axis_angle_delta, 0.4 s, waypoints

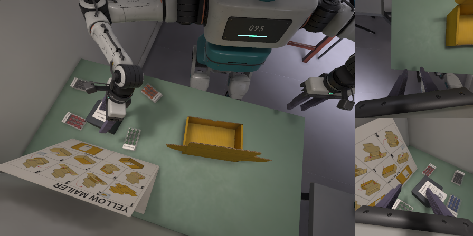R 452 -518 909, 22 -56 -80, -96 -26 -9, 84. L 340 219 893, 0 0 -100, 0 -100 0, 42. Base. Camera 642 -226 1501, -34 -3 -94, -8 100 0

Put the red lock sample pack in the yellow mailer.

right position: -1.6 -13.6 -3.3; rotation: 0.20 0.15 -0.97 19.8
left position: 0.0 0.0 0.0; rotation: -0.18 -0.89 -0.41 0.1
base: 0.0 0.0 0.0
